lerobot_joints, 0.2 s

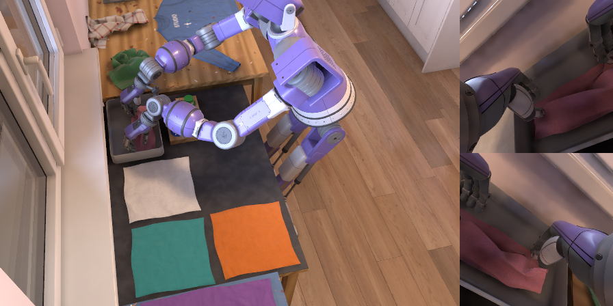R joints 63 31 -47 80 29 -61 34, 611 -186 20, -1 0 -100, 100 4 -1, 0, tips 19 48 121, 22 59 127, 3 49 123, -13 48 122. L joints 70 4 -56 66 10 -70 53, 609 -16 19, -1 1 -100, -100 -4 1, 29, tips 15 -26 125, 22 -70 126, 4 -70 126, -13 -72 122. Torso joints 455. Base. Camera 519 1186 1392, -14 -61 -78, -97 23 -1
{"right_j1.pos": 63.4, "right_j2.pos": 31.3, "right_j3.pos": -46.6, "right_j4.pos": 79.8, "right_j5.pos": 28.6, "right_j6.pos": -60.6, "right_j7.pos": 34.1, "right_grip.pos": 0, "right_thumb_x.pos": 19.0, "right_thumb_y.pos": 47.9, "right_thumb_z.pos": 121.4, "right_index_x.pos": 22.2, "right_index_y.pos": 58.8, "right_index_z.pos": 126.9, "right_middle_x.pos": 3.1, "right_middle_y.pos": 48.7, "right_middle_z.pos": 123.3, "right_ring_x.pos": -12.9, "right_ring_y.pos": 47.8, "right_ring_z.pos": 122.0, "left_j1.pos": 69.6, "left_j2.pos": 4.0, "left_j3.pos": -55.5, "left_j4.pos": 66.3, "left_j5.pos": 10.3, "left_j6.pos": -70.3, "left_j7.pos": 52.7, "left_grip.pos": 30, "left_thumb_x.pos": 15.4, "left_thumb_y.pos": -25.8, "left_thumb_z.pos": 124.7, "left_index_x.pos": 21.7, "left_index_y.pos": -69.8, "left_index_z.pos": 126.1, "left_middle_x.pos": 3.5, "left_middle_y.pos": -70.0, "left_middle_z.pos": 125.5, "left_ring_x.pos": -13.1, "left_ring_y.pos": -71.9, "left_ring_z.pos": 122.2, "t1.pos": 454.6, "forward.pos": 0.0, "left.pos": 0.0, "turn_left.pos": 0.0}

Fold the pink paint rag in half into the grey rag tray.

{"right_j1.pos": 64.5, "right_j2.pos": 31.4, "right_j3.pos": -46.2, "right_j4.pos": 80.6, "right_j5.pos": 29.5, "right_j6.pos": -62.4, "right_j7.pos": 33.7, "right_grip.pos": 0, "right_thumb_x.pos": 21.8, "right_thumb_y.pos": 80.5, "right_thumb_z.pos": 99.8, "right_index_x.pos": 18.6, "right_index_y.pos": 28.0, "right_index_z.pos": 111.5, "right_middle_x.pos": 4.9, "right_middle_y.pos": 41.4, "right_middle_z.pos": 118.6, "right_ring_x.pos": -12.9, "right_ring_y.pos": 48.6, "right_ring_z.pos": 122.0, "left_j1.pos": 70.3, "left_j2.pos": 4.1, "left_j3.pos": -55.0, "left_j4.pos": 67.4, "left_j5.pos": 10.9, "left_j6.pos": -72.0, "left_j7.pos": 52.1, "left_grip.pos": 38, "left_thumb_x.pos": 15.4, "left_thumb_y.pos": -20.6, "left_thumb_z.pos": 124.3, "left_index_x.pos": 20.9, "left_index_y.pos": -72.3, "left_index_z.pos": 125.3, "left_middle_x.pos": 3.6, "left_middle_y.pos": -72.5, "left_middle_z.pos": 124.9, "left_ring_x.pos": -12.2, "left_ring_y.pos": -73.2, "left_ring_z.pos": 121.4, "t1.pos": 454.7, "forward.pos": -0.1, "left.pos": 0.0, "turn_left.pos": 0.0}
